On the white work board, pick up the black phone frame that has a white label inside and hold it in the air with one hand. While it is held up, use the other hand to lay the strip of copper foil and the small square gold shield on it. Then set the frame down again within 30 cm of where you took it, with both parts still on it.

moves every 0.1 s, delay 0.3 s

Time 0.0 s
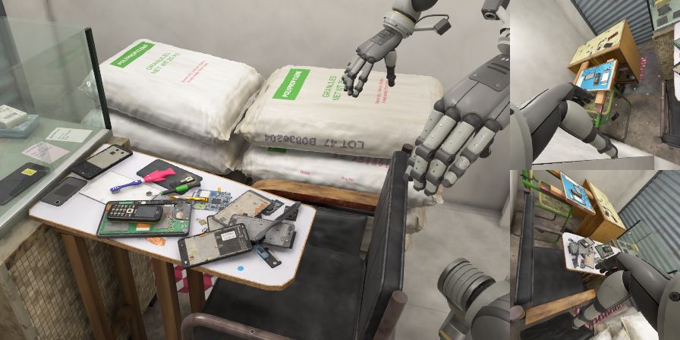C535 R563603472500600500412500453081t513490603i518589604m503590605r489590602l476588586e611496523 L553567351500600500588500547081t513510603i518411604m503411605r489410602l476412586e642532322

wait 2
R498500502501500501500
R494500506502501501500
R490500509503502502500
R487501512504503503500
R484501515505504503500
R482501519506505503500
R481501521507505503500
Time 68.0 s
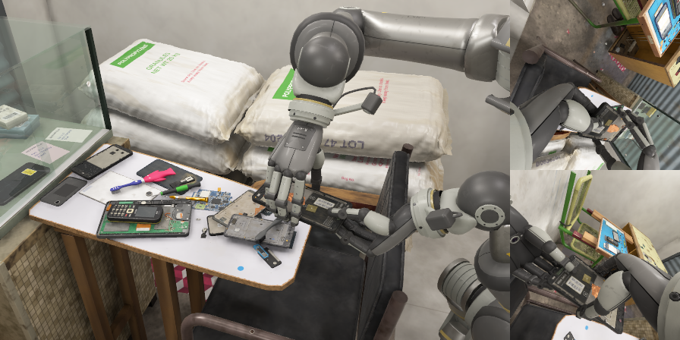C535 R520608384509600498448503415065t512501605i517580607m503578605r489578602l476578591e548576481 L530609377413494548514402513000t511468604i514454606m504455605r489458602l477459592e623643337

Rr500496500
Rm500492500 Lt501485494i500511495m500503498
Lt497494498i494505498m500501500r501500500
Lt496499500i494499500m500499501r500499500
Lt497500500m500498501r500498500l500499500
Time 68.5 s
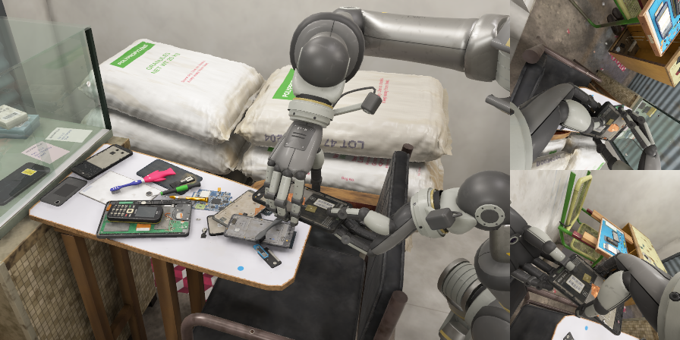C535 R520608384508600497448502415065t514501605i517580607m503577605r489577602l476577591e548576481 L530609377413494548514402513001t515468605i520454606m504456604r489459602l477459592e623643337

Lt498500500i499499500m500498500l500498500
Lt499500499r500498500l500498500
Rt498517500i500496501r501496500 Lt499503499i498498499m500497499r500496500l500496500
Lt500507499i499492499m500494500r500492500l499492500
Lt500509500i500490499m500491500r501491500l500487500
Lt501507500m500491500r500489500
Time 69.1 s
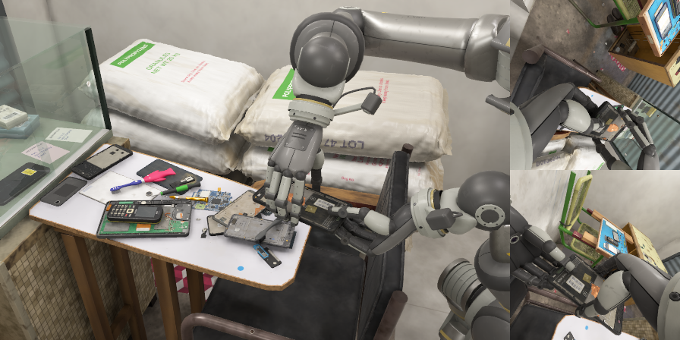C535 R520608384509600498448503415065t514501605i517580607m503577605r489577602l476577591e548576481 L530609377413494548514402513006t512470604i515451606m504453605r489456602l477456592e623643337

Li502496500m500495500r500492500
Li502499500l500495500
R499500501
R490500505 Li501501500
R480500511
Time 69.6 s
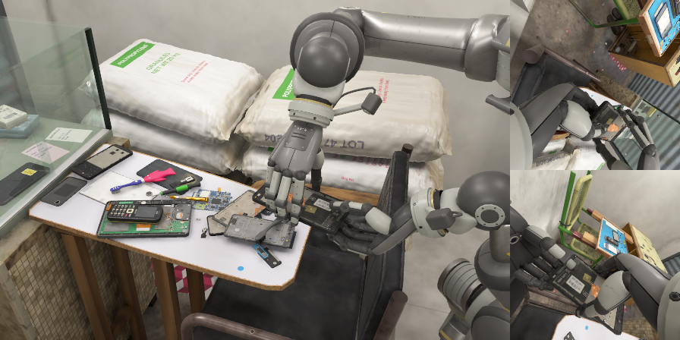C535 R520608384509600498448502415065t513501605i517580607m503577605r489577602l476577591e548576481 L530609377413494548514402513024t512479604i516442605m504443605r489442602l477443592e623643337

R473500516500499500500
R469501519500498500500
R464505522500496500500
R461509524500494500500
R464519523501493500500
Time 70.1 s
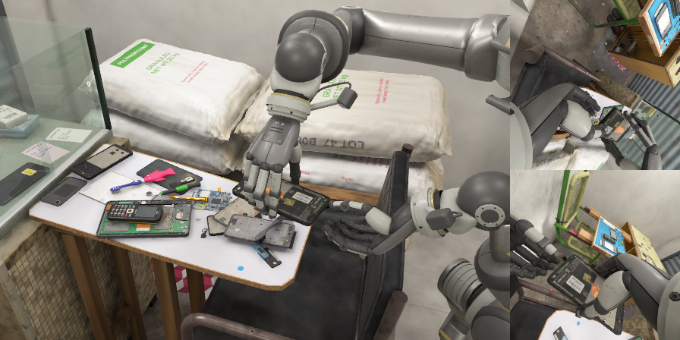C535 R509608391509600498449502414065t513501605i517580607m503577605r489577602l476577591e549576482 L530609377413494548514402513024t513479604i517443605m504443605r489442602l477440592e623643337

R470529519501494501500e498505497
R479539514500495501500
R486544510500496500500t497517500
R490548508501496500500
R491548507501497500500
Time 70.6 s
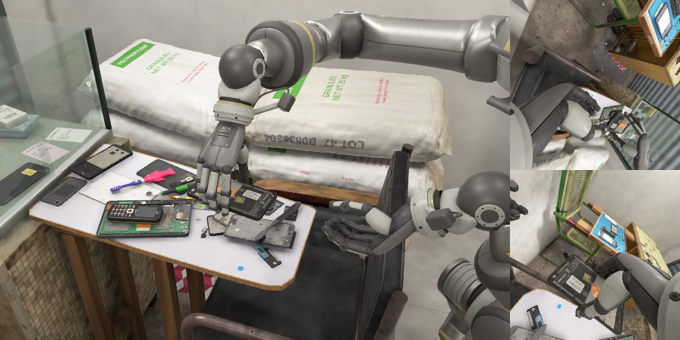C535 R491623402509600499460503408065t513501605i517580607m503577605r489577602l476577591e549579481 L530609377413494548514402513024t513479604i517443605m504443605r489442602l477440592e623643337

R492546506500497500500
R493543505500498501500
R496537503e497511492
R498528501
R500514500500499500500
